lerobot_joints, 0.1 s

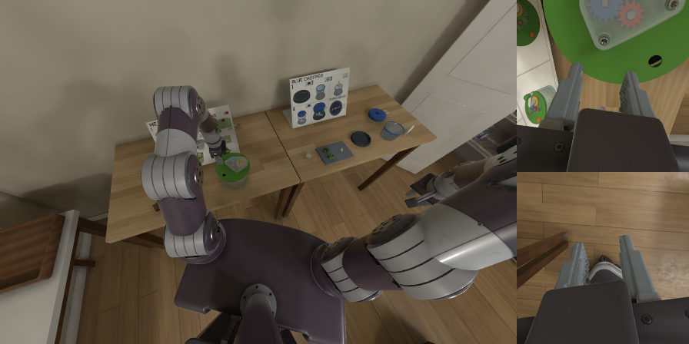R joints 46 9 17 115 0 18 0, 337 -478 315, 23 -25 -94, -72 -70 1, 34. L joints 16 31 33 85 0 28 -87, 457 299 165, 2 1 -100, -95 -33 -2, 40. Torso joints 891. Base. Camera 8 12 871, 50 10 -86, 20 -98 0
{"right_j1.pos": 46.2, "right_j2.pos": 9.4, "right_j3.pos": 17.1, "right_j4.pos": 115.3, "right_j5.pos": -0.3, "right_j6.pos": 18.3, "right_j7.pos": -0.4, "right_grip.pos": 36, "left_j1.pos": 15.7, "left_j2.pos": 31.5, "left_j3.pos": 33.4, "left_j4.pos": 85.4, "left_j5.pos": 0.2, "left_j6.pos": 28.3, "left_j7.pos": -86.9, "left_grip.pos": 42, "t1.pos": 891.4, "forward.pos": 0.0, "left.pos": 0.0, "turn_left.pos": 0.0}

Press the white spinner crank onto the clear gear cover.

{"right_j1.pos": 46.2, "right_j2.pos": 9.4, "right_j3.pos": 17.1, "right_j4.pos": 115.3, "right_j5.pos": -0.4, "right_j6.pos": 18.3, "right_j7.pos": -0.2, "right_grip.pos": 36, "left_j1.pos": 22.3, "left_j2.pos": 30.0, "left_j3.pos": 35.3, "left_j4.pos": 87.7, "left_j5.pos": -1.7, "left_j6.pos": 24.4, "left_j7.pos": -89.9, "left_grip.pos": 42, "t1.pos": 891.4, "forward.pos": 0.0, "left.pos": 0.0, "turn_left.pos": 0.0}
